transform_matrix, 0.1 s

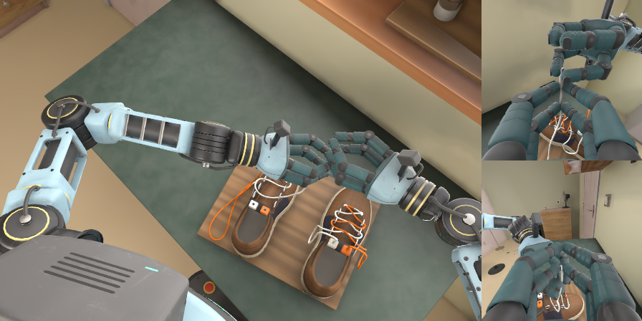R 450 -111 415, 20 97 -13, 97 -22 -8, 0, tips 18 -6 131, 19 8 131, -19 8 131, -19 -10 131. L 438 -104 355, 36 -89 -28, -89 -42 18, 2, tips 18 9 131, 19 -9 132, -19 -8 133, -19 6 133. Base. Camera 149 -127 1025, 31 23 -92, 48 -88 -6
right matrix: 0.111 0.973 0.204 0.450 0.111 -0.216 0.970 -0.111 0.988 -0.085 -0.132 0.415; gripper: 0.000; thumb: 0.018 -0.006 0.131; index: 0.019 0.008 0.131; middle: -0.019 0.008 0.131; ring: -0.019 -0.010 0.131
left matrix: 0.278 -0.889 0.365 0.438 -0.179 -0.421 -0.889 -0.104 0.944 0.181 -0.276 0.355; gripper: 0.002; thumb: 0.018 0.009 0.131; index: 0.019 -0.009 0.132; middle: -0.019 -0.008 0.133; ring: -0.019 0.006 0.133
base: 0.000 0.000 0.000

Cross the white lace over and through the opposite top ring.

right matrix: 0.111 0.973 0.204 0.450 0.110 -0.216 0.970 -0.111 0.988 -0.085 -0.131 0.415; gripper: 0.012; thumb: 0.019 -0.015 0.131; index: 0.019 0.014 0.131; middle: -0.019 0.014 0.131; ring: -0.019 -0.014 0.131
left matrix: 0.278 -0.889 0.365 0.438 -0.179 -0.421 -0.889 -0.104 0.944 0.182 -0.276 0.355; gripper: 0.000; thumb: 0.018 0.005 0.130; index: 0.019 -0.001 0.128; middle: -0.019 0.002 0.128; ring: -0.019 -0.005 0.128
